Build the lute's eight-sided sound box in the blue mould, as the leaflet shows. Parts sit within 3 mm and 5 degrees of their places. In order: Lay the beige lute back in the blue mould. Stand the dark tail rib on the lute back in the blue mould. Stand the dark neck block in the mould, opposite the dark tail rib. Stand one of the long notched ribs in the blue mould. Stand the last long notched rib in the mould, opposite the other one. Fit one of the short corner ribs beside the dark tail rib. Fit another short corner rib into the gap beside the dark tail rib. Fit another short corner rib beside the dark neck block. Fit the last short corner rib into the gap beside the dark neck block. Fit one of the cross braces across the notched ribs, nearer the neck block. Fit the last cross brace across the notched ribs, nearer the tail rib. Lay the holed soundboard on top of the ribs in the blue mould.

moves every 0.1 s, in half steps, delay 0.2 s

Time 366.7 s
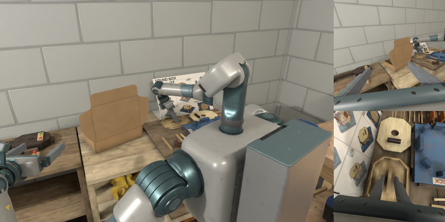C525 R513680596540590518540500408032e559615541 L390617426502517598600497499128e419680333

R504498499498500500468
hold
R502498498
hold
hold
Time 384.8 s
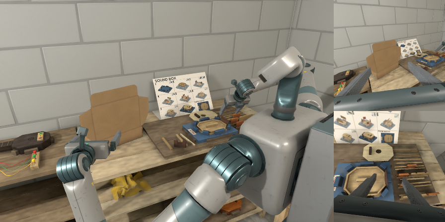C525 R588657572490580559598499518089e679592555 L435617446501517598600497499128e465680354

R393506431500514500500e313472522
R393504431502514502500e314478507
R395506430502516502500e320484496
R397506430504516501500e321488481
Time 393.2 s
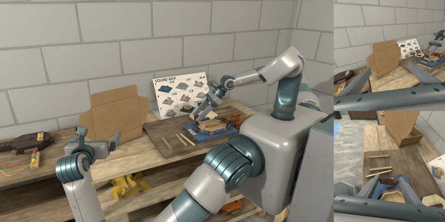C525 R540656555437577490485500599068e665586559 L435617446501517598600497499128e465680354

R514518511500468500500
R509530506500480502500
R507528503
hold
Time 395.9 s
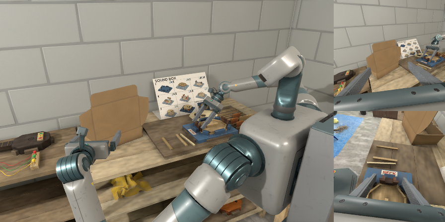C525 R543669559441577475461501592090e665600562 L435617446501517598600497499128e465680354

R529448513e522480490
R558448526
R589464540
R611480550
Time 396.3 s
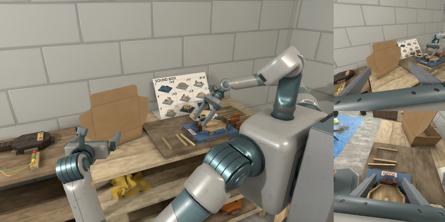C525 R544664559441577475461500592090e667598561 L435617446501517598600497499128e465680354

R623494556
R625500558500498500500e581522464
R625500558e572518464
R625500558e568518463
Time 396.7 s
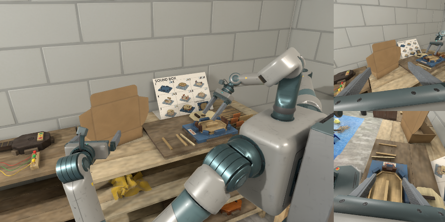C525 R562659567441577475461500592090e681600555 L436617446501517598600497499128e465680354

R625500558e560518464
R623498558e554518465
R623498556e545514469
R623500556e541512470
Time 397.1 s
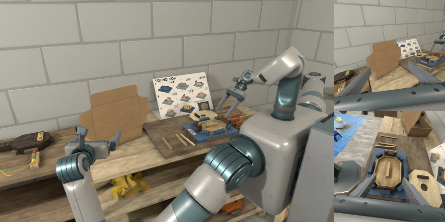C525 R584659578441576474460500592090e695604549 L436617446501517598600497499128e465680354

R625498556
R623500556
R616508553
R603518548
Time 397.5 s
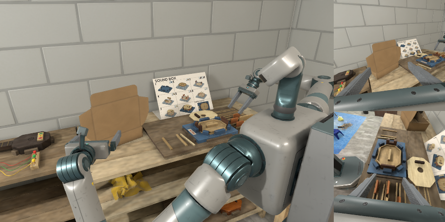C525 R605659588441576474460500592090e703606543 L436617446501517598600497499128e465680354

R571530533
R540538519
R515530505
hold
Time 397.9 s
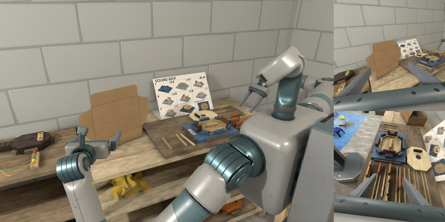C525 R624662597441576474460500592090e706608541 L436617446501517598600497499128e465680354

R502502498
hold
hold
hold
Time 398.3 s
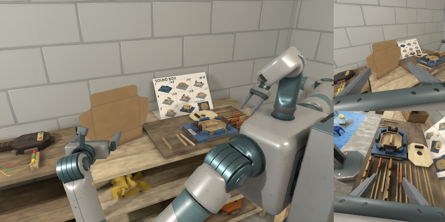C525 R626666598441577474460500592090e706609541 L436617446501517598600497499128e465680354

hold
R497498496
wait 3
R500498498500500500460
R500498498500500500460
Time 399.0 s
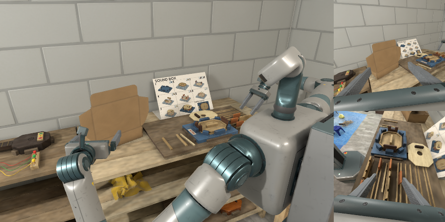C525 R626666598441577474460500592090e706609541 L436617446501517598600497499128e465680354

R500498498500500500460
R502496498500500500477
hold
hold
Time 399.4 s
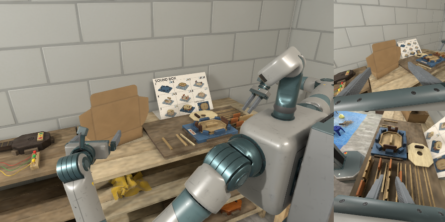C525 R625666598441577474460500592029e705609541 L436617446501517598600497499128e465680354

R500498498
hold
R500502498
R502518498
R502534498
R502546498
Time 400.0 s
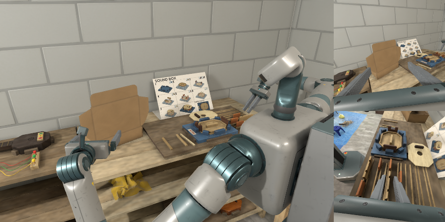C525 R625667598441577474460500592028e705609541 L436617446501517598600497499128e465680354

R500546498502500500500
R502532498
R500514498
hold
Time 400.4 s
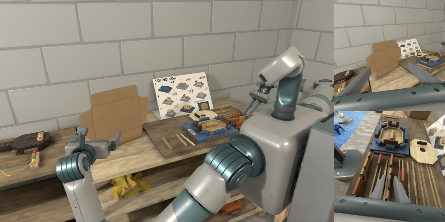C525 R626674598441577474460500592028e705610541 L436617446501517598600497499128e465680354

hold
R500498498500500500472
hold
hold
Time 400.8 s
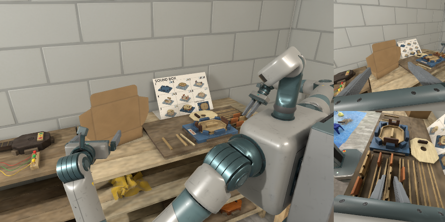C525 R626676598441577475460500592022e705611541 L436617446501517598600497499128e465680354

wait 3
R502494498
R502478498
R500456498
R497428496
R492410489
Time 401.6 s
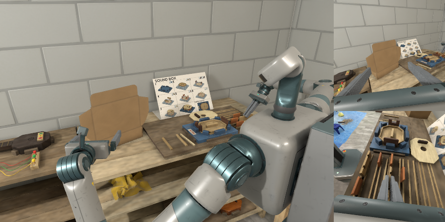C525 R626675598441577474460500592007e705611541 L436617446501517598600497499128e465680354

R468410470e505482493
R441428446e505482493
R417454426
R404478414
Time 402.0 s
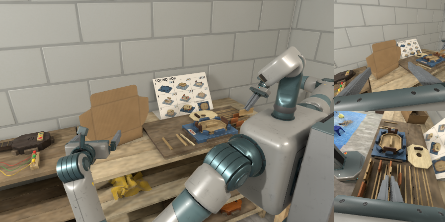C525 R624661597441577475460500592007e706608540 L436617446501517598600497499128e465680354

R397492410
R395496408
R395498408
R397498408
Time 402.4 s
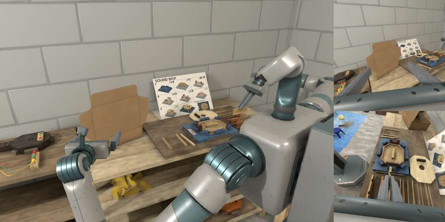C525 R608656583442577475460500592007e707607539 L436617446501517598600497499128e465680354

R397498408e468482524
R397500408498500502500
R400502413
R410508422
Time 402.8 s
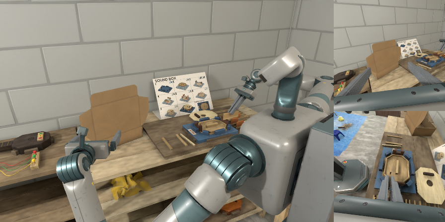C525 R590656567442577475460500592007e703606543 L436617446501517598600497499128e465680354

R436520441
R460530463
R484524483
R497514493500500502500
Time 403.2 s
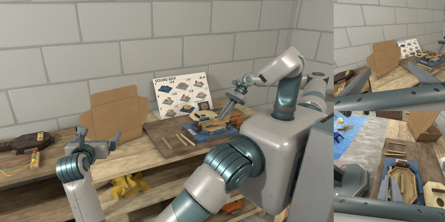C525 R574657553442577474460500592007e695603548 L435617446501517598600497499128e465680354

hold
hold
hold
hold
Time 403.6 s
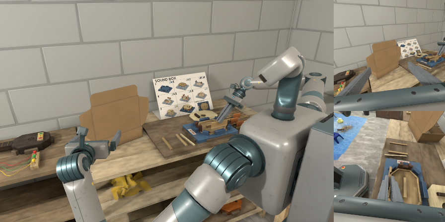C525 R571661551441577474460500592007e694603549 L436617446501517598600497499128e465680354

hold
R502498500
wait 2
R502508500
R502520500
R502528500
R502532500
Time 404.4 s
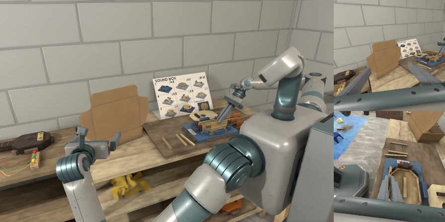C525 R572662551441577474460500592007e694604549 L435617446501517598600497499128e465680354

R502530500
R502528500
R502518498e494500503
Re494496503
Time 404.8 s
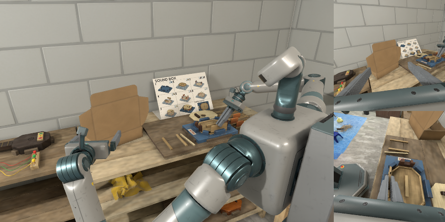C525 R572667552441577474460500592007e694605549 L436617446501517598600497499128e465680354

hold
hold
hold
R500500498500502500521
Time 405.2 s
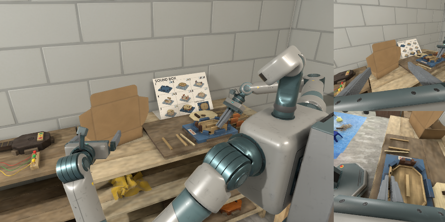C525 R572669552441577475460500592007e693605549 L436617446501517598600497499128e466680354

hold
hold
R502498500
R502496500
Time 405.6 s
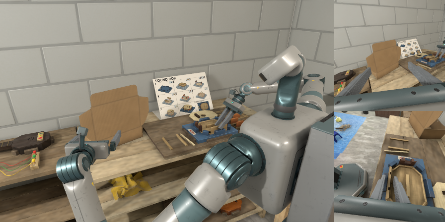C525 R571669552441577475461500592028e693605549 L435617446501517598600497499128e466680354

R502480500
R506464501
R526448507
R554446516502498498500
R587462528503500495500
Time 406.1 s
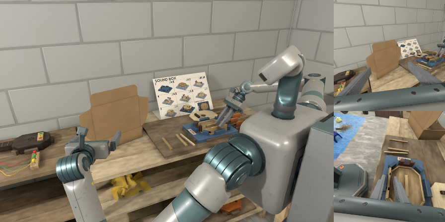C525 R572666552441577475461500592028e694605549 L435617446501517598600497499128e466680354

R611480536503500493500
R624496541502500491500
R628498543
R626500543502500491500
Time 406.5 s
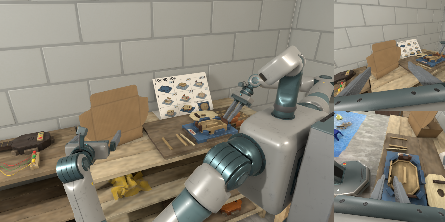C525 R587660557443579476461499592028e703606543 L436617446501517598600497499128e466680354

R626502541502500491500
R617510539502500491500
R604520533503500493500e534522463
R572532523e520518476
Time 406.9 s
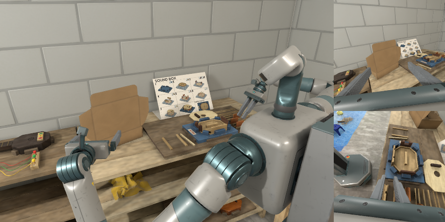C525 R609660565446581477461500592028e714610533 L436617446501517598600497499128e466680354

R541538513e510514486
R517528503e501504496
Re498502502
R502502498500500498500
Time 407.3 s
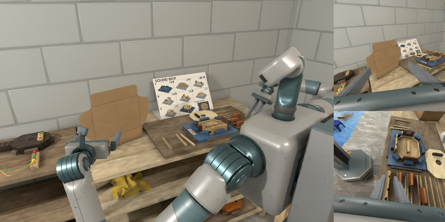C525 R621665569448582478461500592028e719613527 L436617446501517598600497499128e465680354

hold
hold
hold
hold
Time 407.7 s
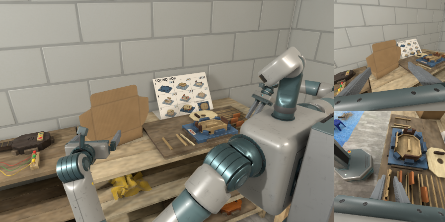C525 R622667569448583478461500592028e719613527 L436617446501517598600497499128e465680354

R500498498
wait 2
R500516498
R500534498502498500500
R500548498
R500548498
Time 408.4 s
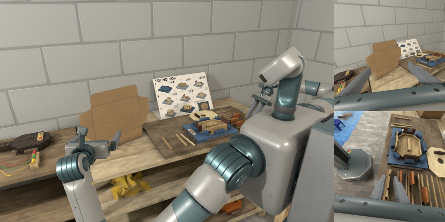C525 R621668569449583478461500592028e719613527 L436617446501517598600497499128e465680354

R500532498
R502516498
hold
hold
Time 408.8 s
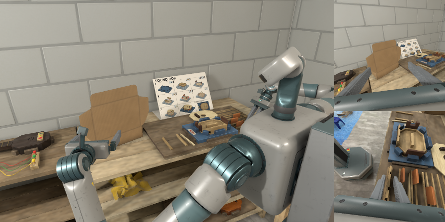C525 R621676569449583478460500592028e719613527 L436617446501517598600497499128e465680354

hold
R500498498500500500472
hold
hold
hold
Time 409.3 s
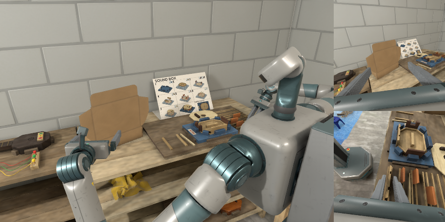C525 R621676569449583478460500592010e719613527 L436617446501517598600497499128e465680354

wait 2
R502488498
R502470498
R500444498
R500418498500502500500
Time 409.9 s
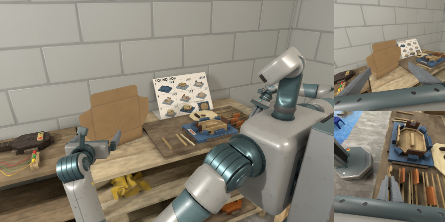C525 R621675569449583478460500592007e719613527 L436617446501517598600497499128e465680354

R494408499500510500500
R486416503500522500500
R476438505500534500500
R471466506498542500500
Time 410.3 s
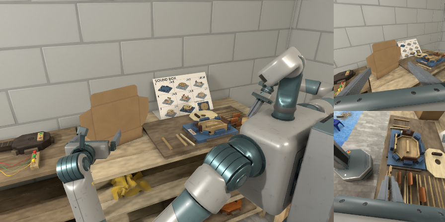C525 R621662569448583480463500593007e719613527 L436617446501517598600497499128e465680354

R467486508500546502500
R467496508500546502500e505510493 Le500500502
R469498508500546502500
R469496508500548502500
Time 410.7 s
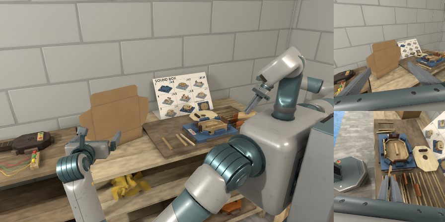C525 R616656571445583493488500599007e720612526 L436617446501517598600497499128e465680354

R469498508500548500500
R469498506500546500500
R467498506500546500500
R469498506500546502500
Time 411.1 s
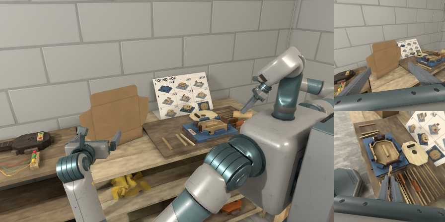C525 R610656572445583509516500599007e720613525 L436617446501517598600497499128e465680354

R469498508500546502500
R471498508500546502500
R469498508500546500500
R469498508500548500500
